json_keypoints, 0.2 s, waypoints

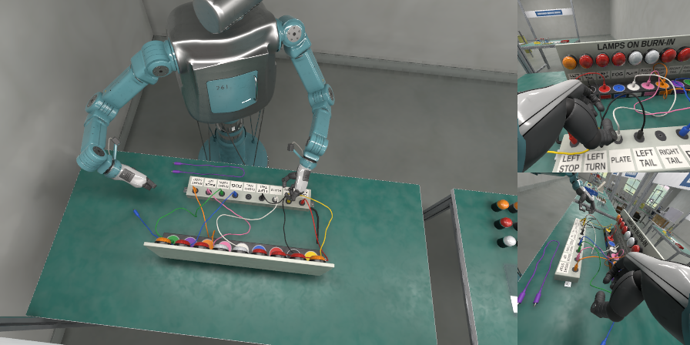R 363 -403 190, -16 20 -97, 77 64 0, 10, tips 18 29 107, 18 65 108, 7 44 74. L 534 80 140, -8 -59 -80, -99 13 0, 10, tips 18 -29 106, 18 -64 107, 7 -44 75. Base. Camera 917 -189 1293, -38 16 -91, 31 95 3
{"right": {"points": [382.2, -426.4, 306.3, 351.5, -412.3, 190.2, 374.4, -393.4, 190.3], "thumb": [17.7, 29.4, 106.6], "index": [17.8, 64.6, 107.6], "middle": [6.5, 43.6, 74.4]}, "left": {"points": [544.1, 150.9, 235.7, 519.6, 81.6, 139.7, 549.1, 77.7, 139.6], "thumb": [18.0, -29.2, 106.1], "index": [17.6, -64.3, 107.5], "middle": [6.6, -43.6, 74.6]}, "base": [0.0, 0.0, 0.000]}

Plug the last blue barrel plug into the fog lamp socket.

{"right": {"points": [382.0, -426.5, 306.2, 351.2, -412.4, 190.1, 374.0, -393.5, 190.2], "thumb": [17.7, 28.8, 106.5], "index": [17.8, 64.4, 107.7], "middle": [6.5, 43.7, 74.6]}, "left": {"points": [543.7, 150.9, 235.7, 519.3, 81.6, 139.6, 548.7, 77.7, 139.6], "thumb": [18.1, -28.7, 106.8], "index": [17.5, -64.0, 107.4], "middle": [6.6, -43.7, 74.7]}, "base": [5.9, 0.1, -0.102]}
